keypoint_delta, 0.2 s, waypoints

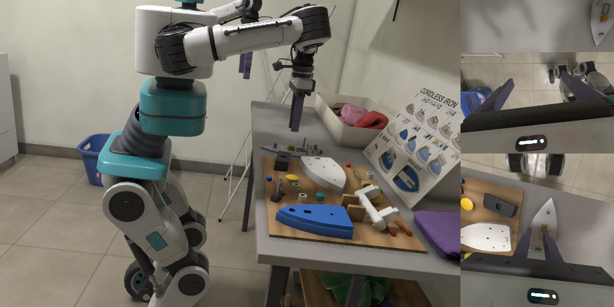R 248 350 1212, 1 100 0, -2 0 100, 30. L 79 240 1520, 0 100 0, 10 0 -100, 128. Base. Camera 451, 4 36 93, 100 -10 0

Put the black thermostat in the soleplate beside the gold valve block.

R489494451505500499494500498 L500500500500500499500499499 B500500500
